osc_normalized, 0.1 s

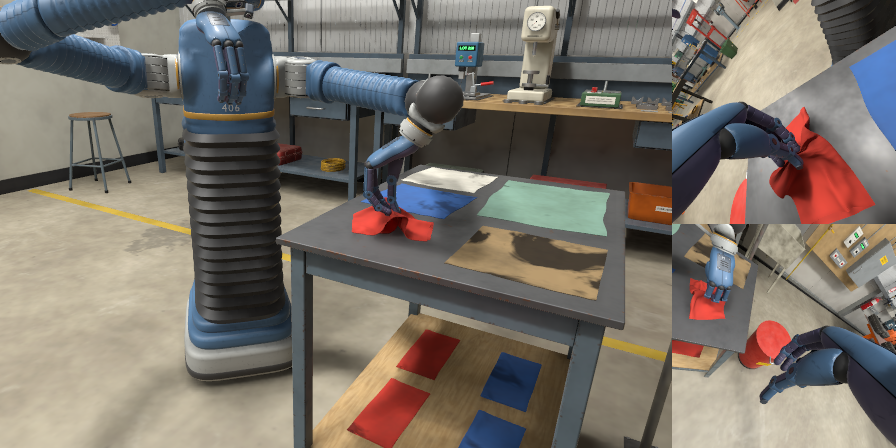R 770 -32 1063, -5 -2 -100, 96 26 -5, 42, tips 15 13 144, 23 70 142, 6 70 142, -11 70 137. L 884 273 847, 3 8 -100, 43 90 8, 2, tips 15 -27 144, 23 -44 142, 6 -44 143, -11 -42 138. Camera 1753 -79 1141, -91 25 -34, 26 97 2

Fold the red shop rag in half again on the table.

[0.000, 0.000, 0.000, 0.000, 0.000, 0.000, 0.27, 0.000, 0.000, 0.000, 0.000, 0.000, 0.000, 0.000, 0.000, 0.000, 0.000, 0.000, 0.000, 0.007, 0.012, 0.032, 0.026, -0.013, 0.000, 1.00, 0.000, 0.000, 0.000, 0.000, 0.000, 0.000, 0.000, 0.000, 0.000, 0.000, 0.000, 0.000]
